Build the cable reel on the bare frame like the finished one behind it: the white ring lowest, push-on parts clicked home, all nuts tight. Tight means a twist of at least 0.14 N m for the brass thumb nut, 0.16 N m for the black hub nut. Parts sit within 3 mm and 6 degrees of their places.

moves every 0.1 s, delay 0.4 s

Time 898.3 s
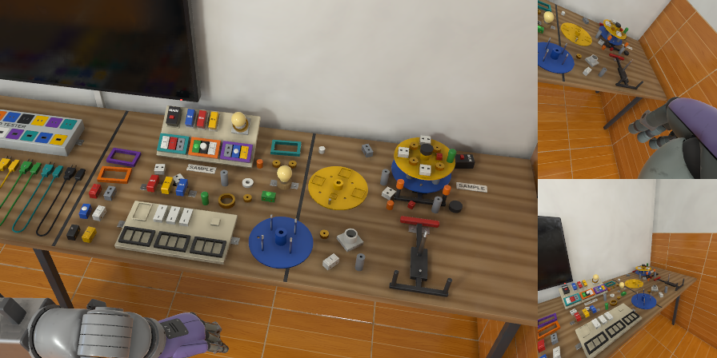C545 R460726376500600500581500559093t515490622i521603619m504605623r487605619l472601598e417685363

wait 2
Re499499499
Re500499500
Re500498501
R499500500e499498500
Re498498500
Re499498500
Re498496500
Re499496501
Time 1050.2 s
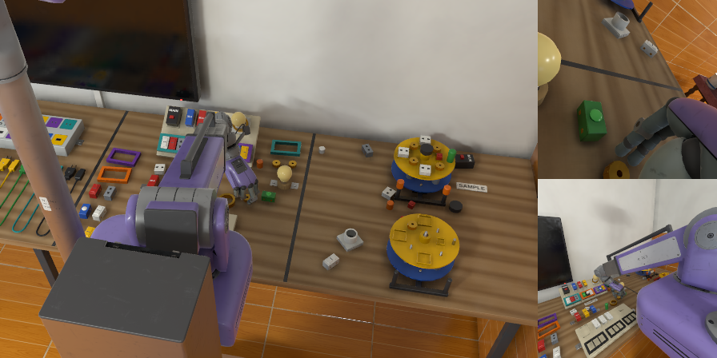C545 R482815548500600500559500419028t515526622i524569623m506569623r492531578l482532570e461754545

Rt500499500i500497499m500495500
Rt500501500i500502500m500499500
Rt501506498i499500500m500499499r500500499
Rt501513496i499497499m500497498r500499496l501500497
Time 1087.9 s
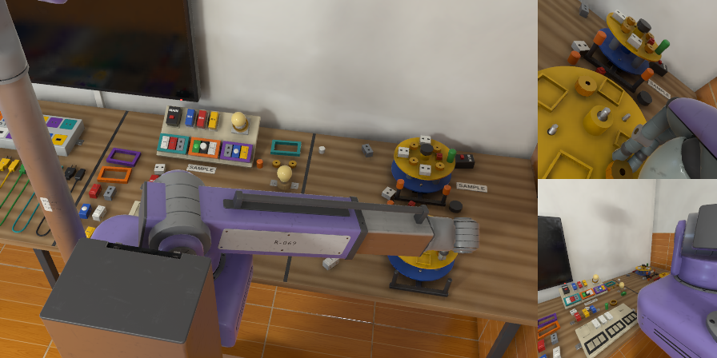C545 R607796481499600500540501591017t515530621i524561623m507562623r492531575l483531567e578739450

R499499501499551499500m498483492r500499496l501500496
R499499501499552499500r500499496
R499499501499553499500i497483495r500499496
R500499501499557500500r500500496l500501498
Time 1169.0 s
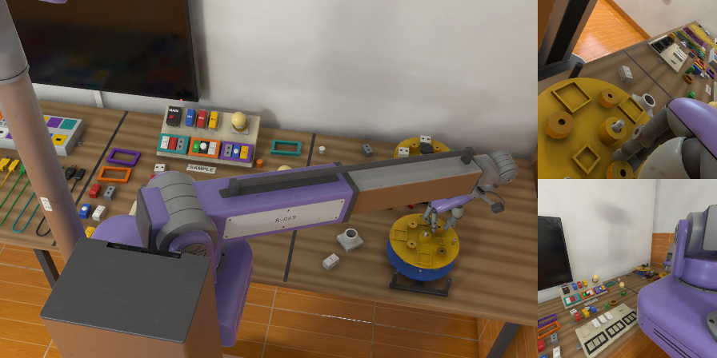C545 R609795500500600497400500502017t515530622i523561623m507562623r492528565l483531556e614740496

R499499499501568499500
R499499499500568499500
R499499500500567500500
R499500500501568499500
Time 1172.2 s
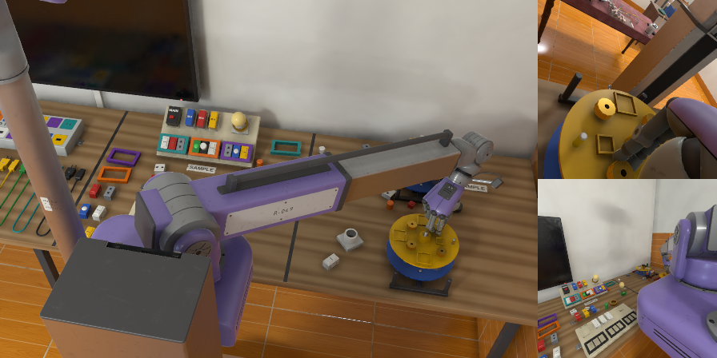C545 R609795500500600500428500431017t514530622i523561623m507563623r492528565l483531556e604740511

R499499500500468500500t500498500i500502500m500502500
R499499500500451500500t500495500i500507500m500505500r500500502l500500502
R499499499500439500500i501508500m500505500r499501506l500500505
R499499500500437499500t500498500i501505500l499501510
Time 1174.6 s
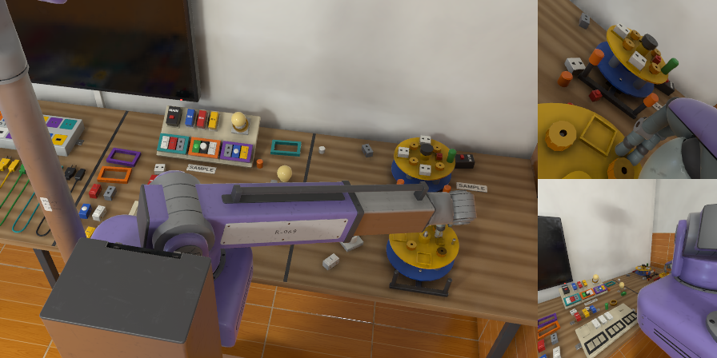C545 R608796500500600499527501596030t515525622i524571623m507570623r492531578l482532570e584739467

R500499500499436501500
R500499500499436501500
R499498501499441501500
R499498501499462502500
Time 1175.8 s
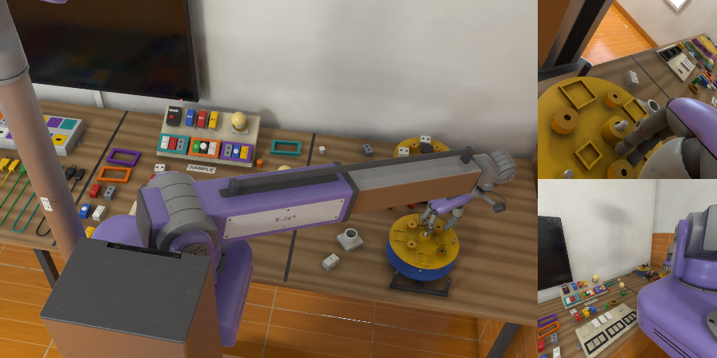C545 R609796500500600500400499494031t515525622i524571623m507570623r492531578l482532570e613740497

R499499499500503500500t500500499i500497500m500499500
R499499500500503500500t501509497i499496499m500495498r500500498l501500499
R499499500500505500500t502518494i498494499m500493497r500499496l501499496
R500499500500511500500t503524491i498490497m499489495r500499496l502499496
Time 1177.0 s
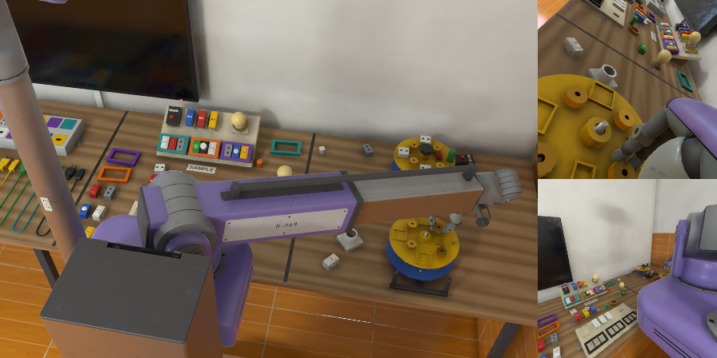C545 R609796500500600499413500550016t514531622i523561623m506563623r492529572l484531563e611740482

R499499499501564499500
R499499499500563499500
R499499499499561499500r500501498
R499499499499558499500
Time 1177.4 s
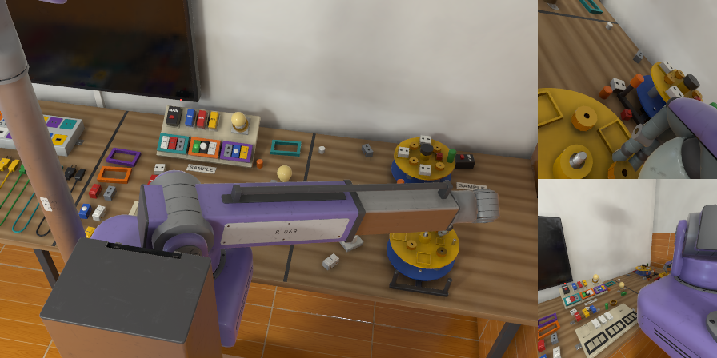C545 R609796500499600499491501600016t515531622i523561623m506563623r492528568l483530559e594739468

R499499499500555498500
R499500500500552498500t502520492r500501498l501500500
R499500500499552499500
R499500500499553500500
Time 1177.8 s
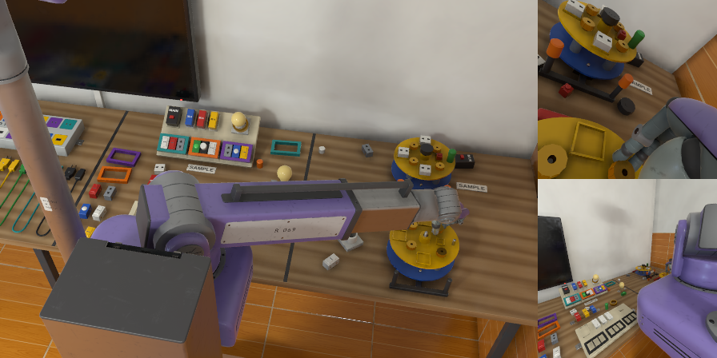C545 R609796500498600500567501575016t515532622i523561623m506563623r492528565l483531557e573739469

R499500499498555499500
R499500499498559499500
R500499499498561500500
R500499499498563500500
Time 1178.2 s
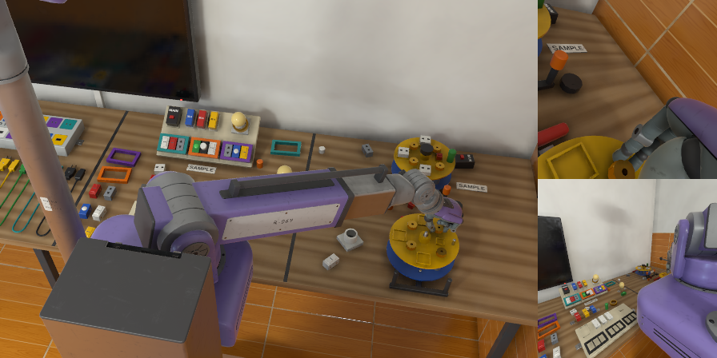C545 R609796500499600501599501515016t515532622i523562623m506563623r492529565l483531557e561738480

R499499499498564500500
R499499499499564500500
R499499499500564501500
R499499499500564501500
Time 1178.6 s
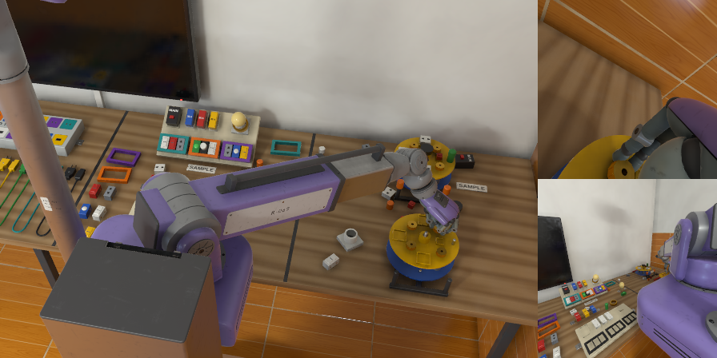C545 R609796500500600502581501441016t515532622i523562623m506563623r492529564l483531557e562739498

R499499499499564501500
R499500499499564501500
R499499499500561501500
R499499499500542501500
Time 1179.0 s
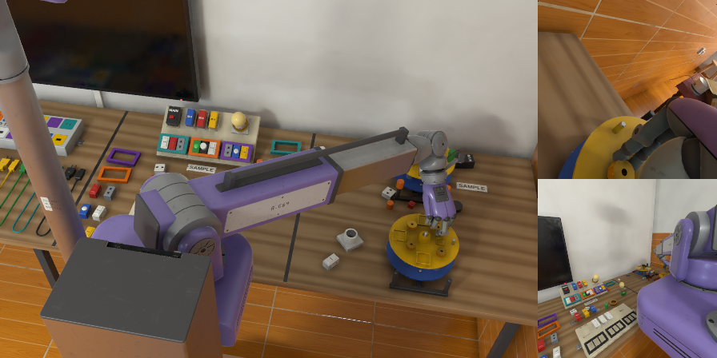C545 R609796500501600501521501402016t515531622i523561623m506563623r492529564l483531557e578740513

R499499499500520501500
hold
hold
R499499500501499500500t501517494i499492498m500491496
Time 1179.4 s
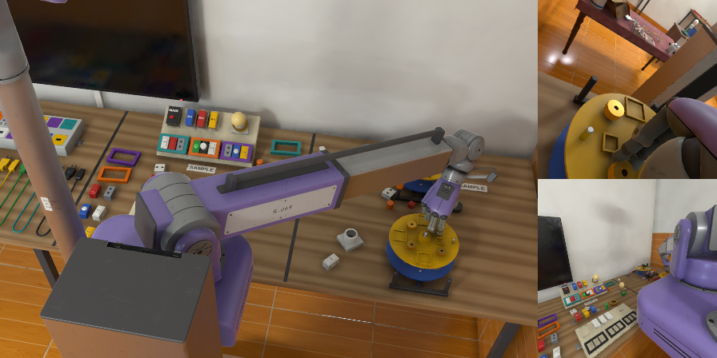C545 R609796500501600500435500424016t514531622i523561623m506563623r492529564l483531557e600740513

R499499500501497500500t500506498i500497499m500496498r500500499
R499499499500496500500t500499500i500501500m500501500r500500501
R499499499500494500500r499500500
R499499500500491500500m500501500r500500499
R499499500500485500500t500500499i500501500m500501500r500500499
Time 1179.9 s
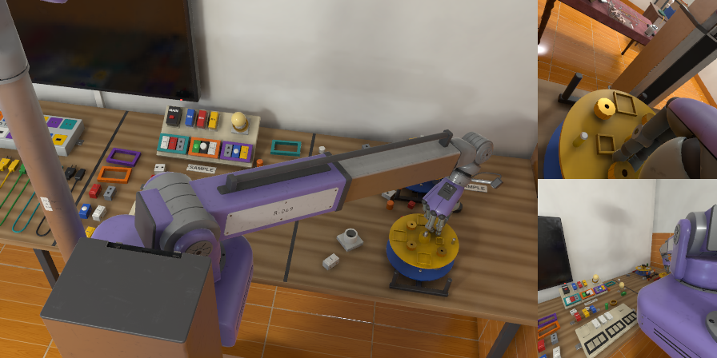C545 R609796500500600500428500430016t514531622i523561623m506563623r492529564l483531557e604740511

R499499500500468499500t500498500i500503500m500503500
R499499500500451499500t500495500i500507500m500506500r500500503l500500502
R499499500500440499500t500495500r499500503l499500508
R499499500500437500500t500498500r499501509l499500506
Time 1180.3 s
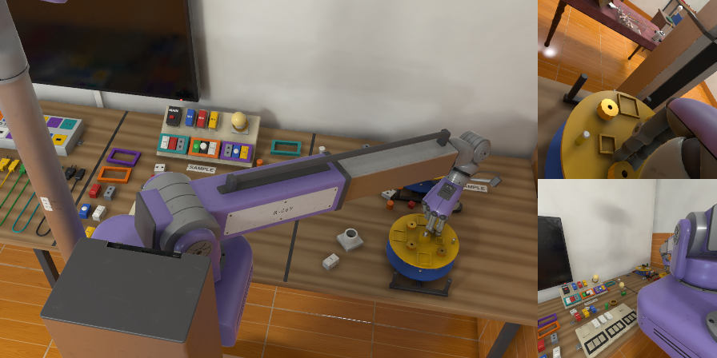C545 R609796500500600500434500425020t514529622i524562623m506564623r492529565l483531557e603740512

R499499499500436500500m501501500l499501509
R499499499500436499500r499502506
R499498499500435498500r500502505l500501506
R499498500500436499500r500501503l500501502
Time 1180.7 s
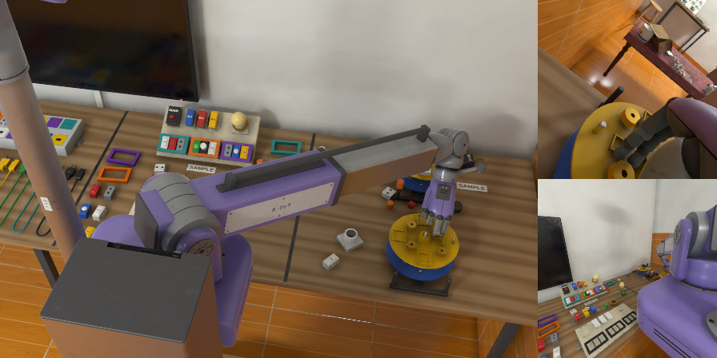C545 R609796500500600501483501402029t514525622i524568623m506569623r492529567l483531559e589740515

R498499500500436499500l500501502
R499500499501437499500l500501502
R499499499502440499500
R500498499502444499500
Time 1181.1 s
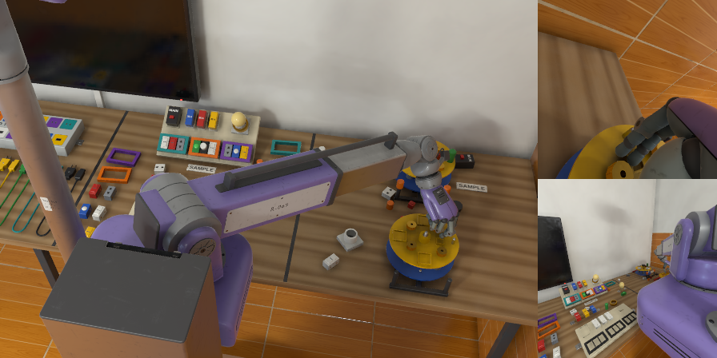C545 R609796500499600500562501421030t514524622i524569623m507570623r491531576l482532568e569739506

R500498499501446499500
R500499499501448499500
R500499499501448499500
R501499499502444500500
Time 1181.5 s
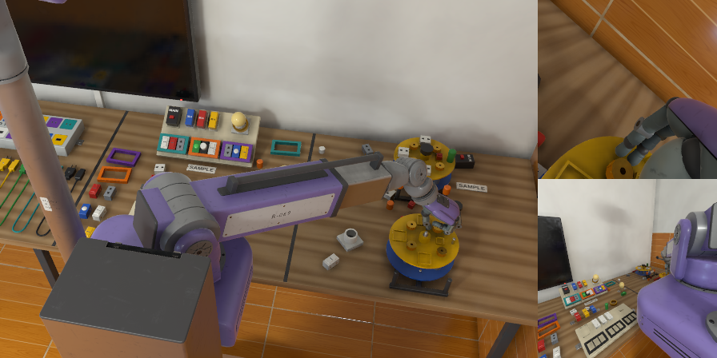C545 R608796500498600499600502491030t514524622i524569623m507570623r492531578l482532570e560739488

R501499499502440500500
R501498500502436500500
R501498501502436500500
R500498500501435501500
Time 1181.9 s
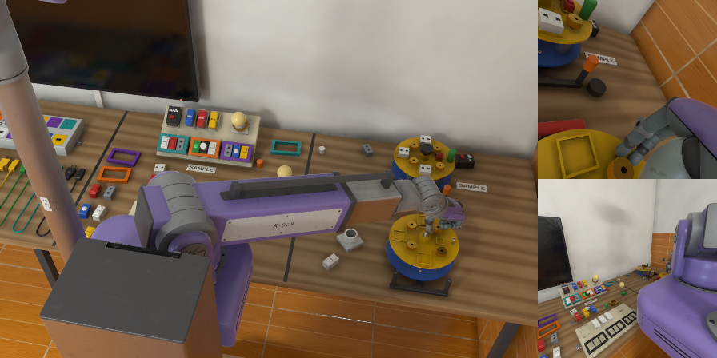C545 R608796500499600498582502557028t516527621i524569623m507570623r492531578l482533570e565738474

R500499500501436501500
R500499500500436501500
R501499500500436502500
R500499500500436502500
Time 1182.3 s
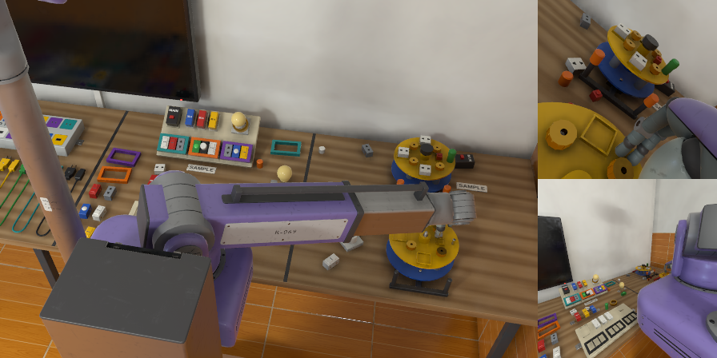C545 R608796500501600499516501599030t515525622i524569623m507570623r492531578l482533570e584739467

R500499500500436501500
R500499500499436501500
R500498501499442501500
R500498501499462501500
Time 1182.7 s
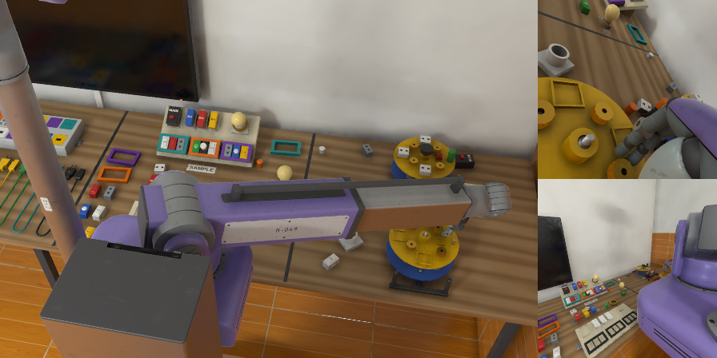C545 R609796500501600500438501578030t515525622i524569623m507570623r492531578l482533570e604740474

R499498500499483501500
hold
hold
Ri500502500m500499500
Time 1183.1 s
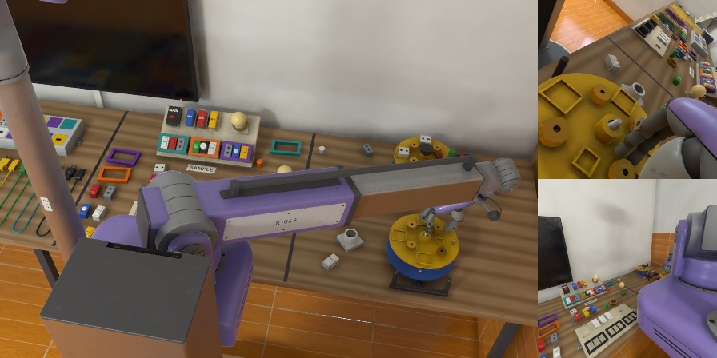C545 R609796500501600500401501517030t515525622i524569623m507570623r492531578l482533570e613740493

R499499500500502500500t500504500i500498500m500495500
R499499500500503500500t500505500i500497500m500494500
R500499500500503500500m500494500
R500499500500503500500t500504500i500497500m500494500
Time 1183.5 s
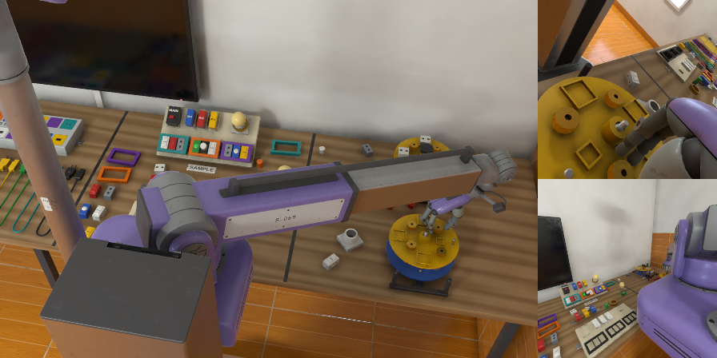C545 R609796500500600500400500493030t515525622i524569623m507570623r492531578l482533570e613740497

R499499500500503500500t500504500i500497500m500497500
R499500500500503499500t500499500i500497500m500499499
R499500500500505499500i500497500
R499500499500511500500i500497500
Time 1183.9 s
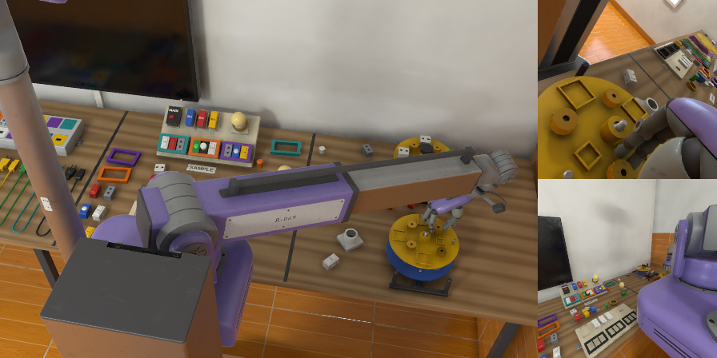C545 R609796500500600500400500496022t515529622i524567623m507565623r492531578l482533570e613740496

R500499499500529500500i500496500
R500499500500548500500
R499499500501560500500i500496499
R499499500501564500500t501506499i500499500m499497499
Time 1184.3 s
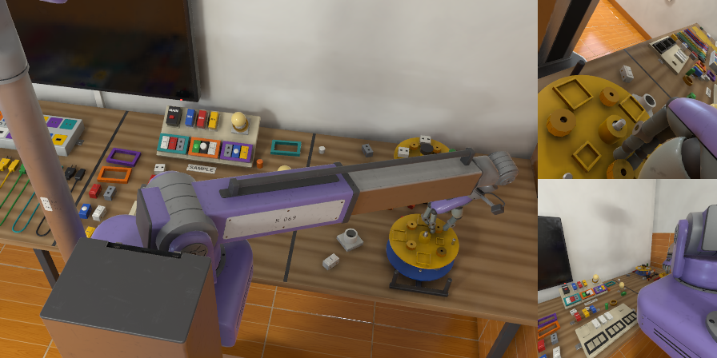C545 R609796500500600500400500500021t515528622i524564623m507564623r492531578l482533570e613740495

R499499500501565500500t502514496i499495499m499493498r500499497l501499498
R500499500501564499500t502521493i498491498m499490496r500499496l501499496
R499499500501564499500t502520492i498489497m500489495r500499496l502499496
R499499499500564499500t502520492i498489497m500488495r500499496l502500496
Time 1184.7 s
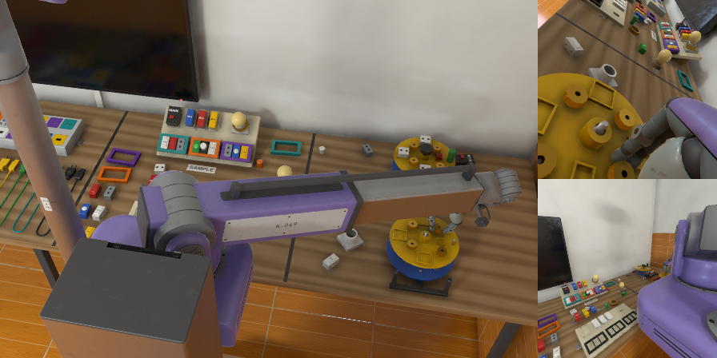C545 R609796500500600499414500550020t515528622i524561623m507565623r492531578l482533570e611740483

R500499499500564499500r500499496l502500496
R500499500500563499500t502519493r500499496l501499496
R499499499500561499500r500499496l500499496
R499499499500558499500r500499496l500499496
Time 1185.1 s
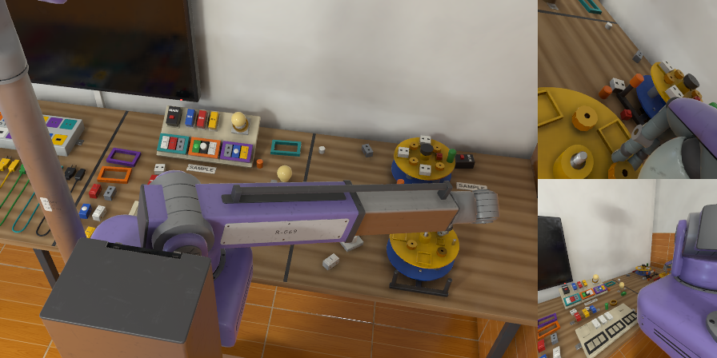C545 R609796500499600499491500600015t515532621i524560622m506563623r492530575l483531566e594740468

R499499499500555499500r500499496
R499500499499552499500r500499496l501500497
R499500499499551499500
R499500499498552499500r500500497l500501499
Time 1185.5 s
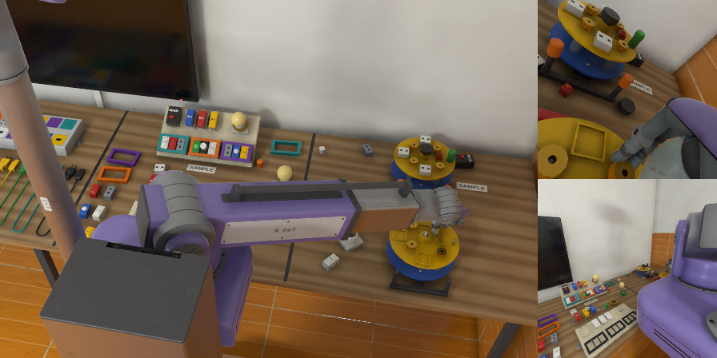C545 R609796500498600500567501574015t515532622i524560622m507564623r492529570l483531561e573739469

R499500499498555499500
R499500499498558500500
R499500499498562500500r500501498
R499500498498564500500
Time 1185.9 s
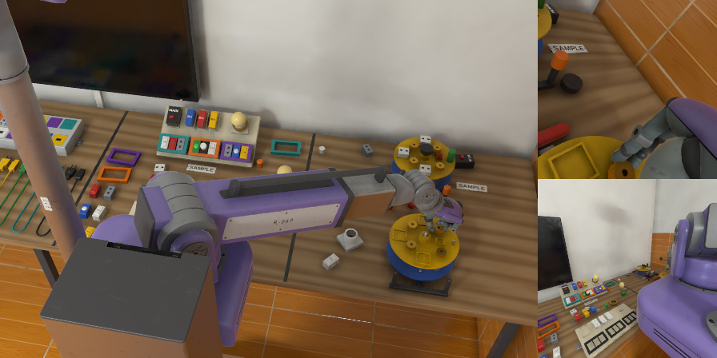C545 R609796500499600501597501523015t515532621i524560622m507564623r492528567l484530557e561738480

R499500498498565500500
R499500499499565501500
R498500499499564501500
R498499499499564502500
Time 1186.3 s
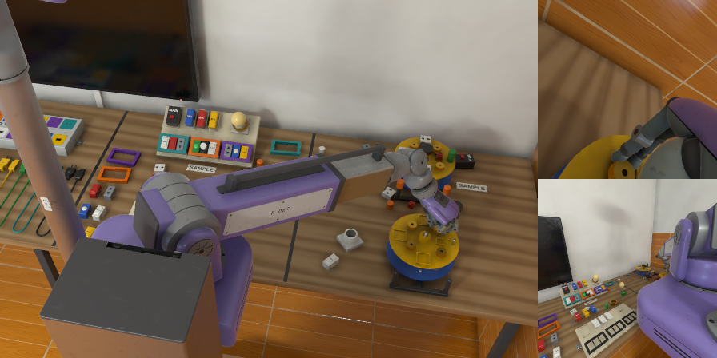C545 R609796500500600502581501442015t515532622i524560622m507564623r492528565l483531557e562739497

R498499499499564502500
R499499499499564502500
R499499500499562501500
R499499500500543501500
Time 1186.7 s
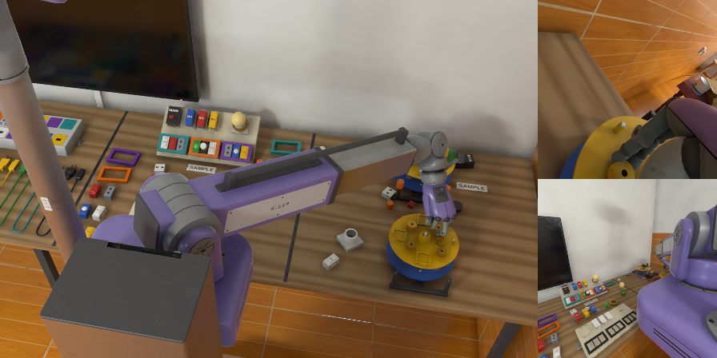C545 R609796500502600501510501401015t515531622i524560622m507563623r492529565l483531557e578740513

R499499500500520501500
hold
hold
hold
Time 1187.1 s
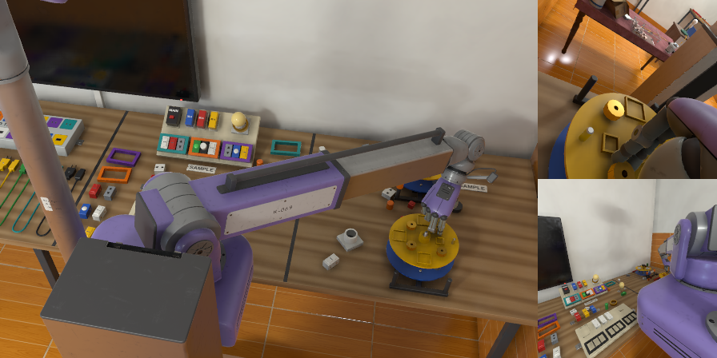C545 R609796500501600500441500419015t515531622i524559622m507563623r492529565l483531557e600740513

R499499500500498500500t501512496i499495499m499494498
R499499500500496499500t500501500i500499500m500499500r500500499
R499499500500495499500t500499500i500501500m500501500r500500501
R499499500500494500500r499500500
R500499500500491500500t500500499i500501500m500501499r500500499
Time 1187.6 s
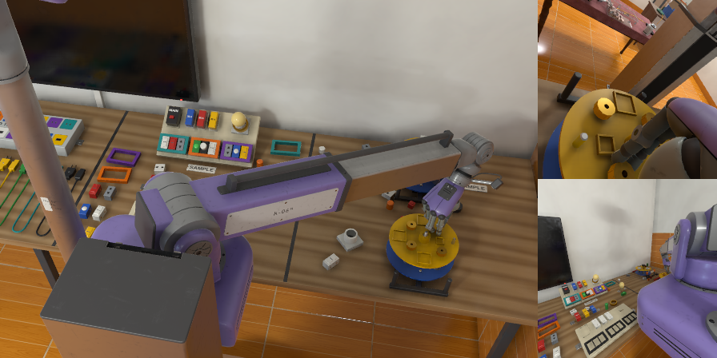C545 R609796500500600500428499431015t515531622i524559622m507563623r492529565l483531557e604741511

R499499500500485500500t500500499i500501500m500501499r500500499
R499499500500468499500t500496500i500504501m500505500
R499499500500451500500t500494500i500510500m500506500r500501505l500499505
R499499500500439500500i499511500r499501506l500500504
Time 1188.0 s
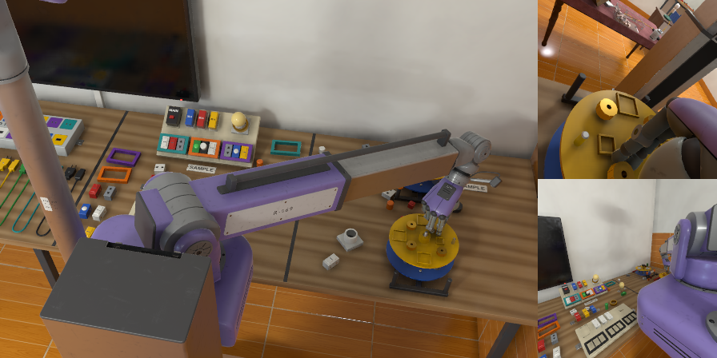C545 R609796500500600500432500427019t515528622i524561623m507564623r492529565l483531557e603740511

R499499500500436500500t500498500i499506499m500502500l499501507
R499499499500435499500t500501500i499500499r499501503l500500505
R499499499500436499500t500502500i500498499r500501503l500500506
R499499499500437499500r500501503l500500505
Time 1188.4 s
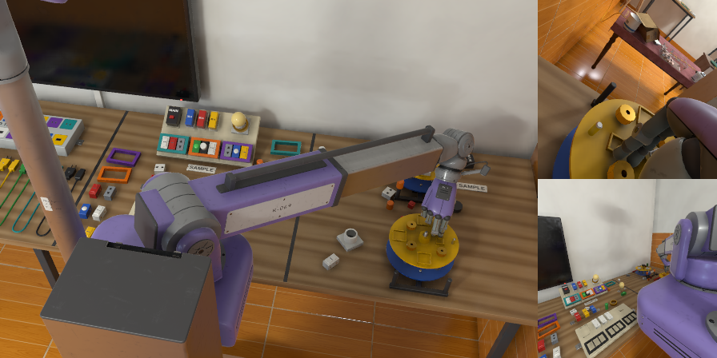C545 R609796500500600500472500404029t515524622i524568624m507569622r492529568l483531559e594740515

R499499500501437499500r500501503l500500504
R499499499501435499500t501506499i500498500m499498500r500501503l500501504
R499499499501436499500t501514496i499494499m499494498r500499498l501501500
R499499499501440498500t502520493i499490498m499490497r500499496l502500497
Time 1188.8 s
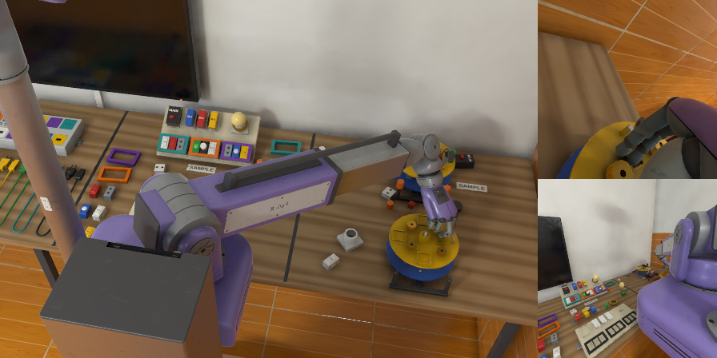C545 R609796500499600500553501415031t515524622i523570623m507570622r492530574l482531566e573740510

R500498499501444499500t499495502i500502501m500502501r500500501l500501502
R500498499501447499500t499490503i501505501l500501502
R501498499501448499500t498489503m501505502
R501499499502448499500t499495501m500502501l500501502
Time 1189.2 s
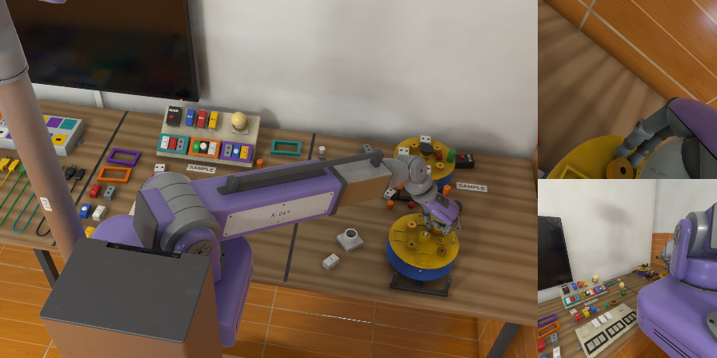C545 R608796500498600499598502482020t516532620i523567622m506567622r492531576l482531568e560739493

R501498499502445500500t499499500i500500499
R501499499502442500500t498498500i500499500
R501499500502439500500m500499499
R500499500502436500500
